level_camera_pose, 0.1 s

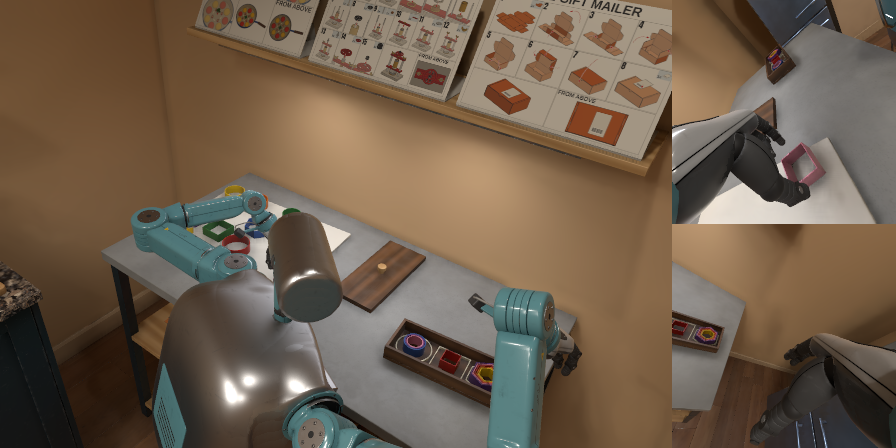R 377 720 637, 0 100 0, 89 0 45, 96, tips 15 -12 123, 21 106 124, 4 106 125. L -91 1046 1292, 0 100 0, -95 0 31, 45, tips 15 -6 124, 15 -87 125, 7 -44 74. Base. Camera 1110, 3 56 83, 100 -6 0
R594680409500600500589500545096t500500500i500500500m500500500 L477761573500600500405500531045t500500500i500500500m500500500 B500500500

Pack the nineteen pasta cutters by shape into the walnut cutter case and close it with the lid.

L477764573500600500405500531040t499493500i500506500
